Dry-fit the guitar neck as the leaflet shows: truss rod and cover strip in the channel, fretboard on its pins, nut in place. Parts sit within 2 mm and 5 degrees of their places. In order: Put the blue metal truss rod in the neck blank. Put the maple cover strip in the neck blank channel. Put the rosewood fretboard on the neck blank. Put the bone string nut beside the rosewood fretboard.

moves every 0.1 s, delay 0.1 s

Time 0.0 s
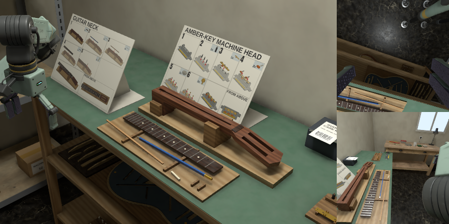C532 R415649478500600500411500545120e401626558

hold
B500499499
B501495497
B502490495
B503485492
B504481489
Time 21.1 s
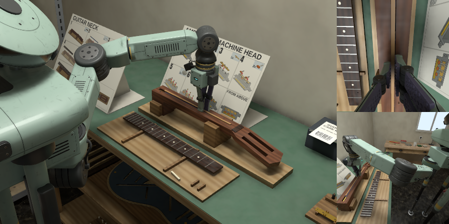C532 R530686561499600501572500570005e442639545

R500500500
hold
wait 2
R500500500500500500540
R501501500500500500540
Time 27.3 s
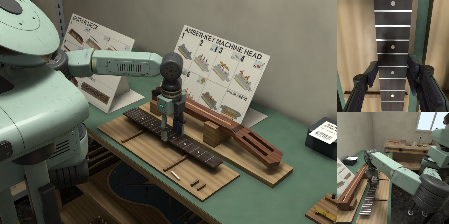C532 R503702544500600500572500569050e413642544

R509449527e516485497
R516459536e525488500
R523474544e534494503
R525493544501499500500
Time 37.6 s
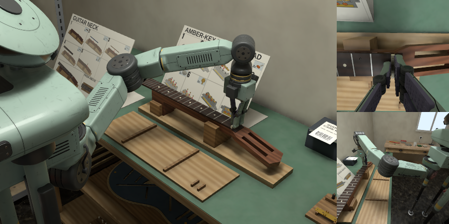C532 R555684535500600500570500429005e468645541

R500502500
R500501500
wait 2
R500501500500501500540
R500500500500501500540
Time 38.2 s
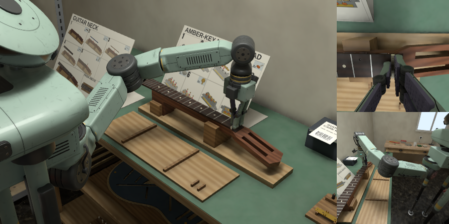C532 R555684535500600500570500429005e468645541

R500500500500500500540
R500501500500500501540
R500501501500500501535
hold
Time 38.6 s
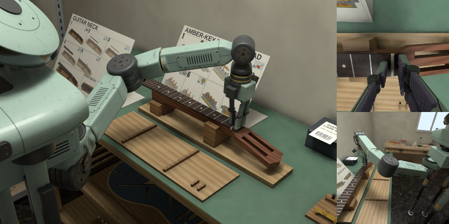C532 R555684535500600500569500428023e468645541

hold
hold
hold
hold
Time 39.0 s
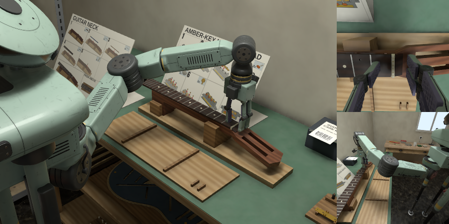C532 R555684535499600500569500428049e468645541

hold
R500499500
R499494500
R498486499
R493476495
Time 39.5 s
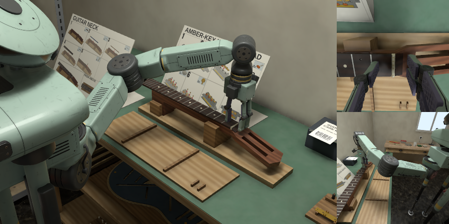C532 R555683535499600500569500428050e468645541

R484466489
R479463487
R480465488
R485473491500500500500
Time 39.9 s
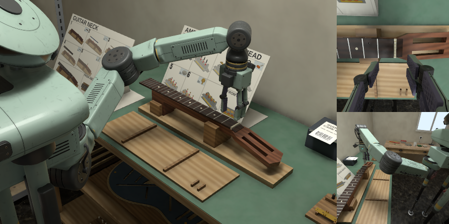C532 R549670532500600500569500428050e464638540

R490483495
R495490497
R498496499
hold
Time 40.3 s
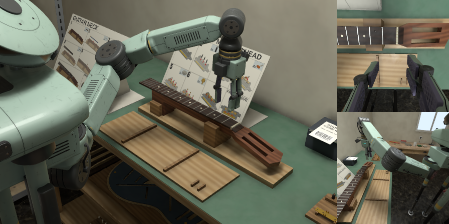C532 R544662529500600500569500428050e461634539

hold
hold
hold
hold
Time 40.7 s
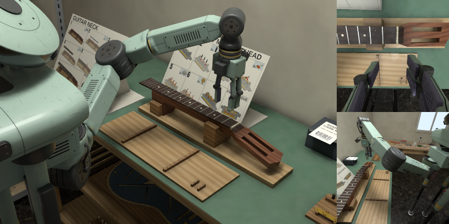C532 R544661529500600500569500428050e461634539

hold
hold
hold
hold
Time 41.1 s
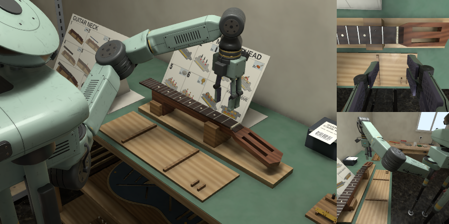C532 R544661529500600500569500428050e461634539

done
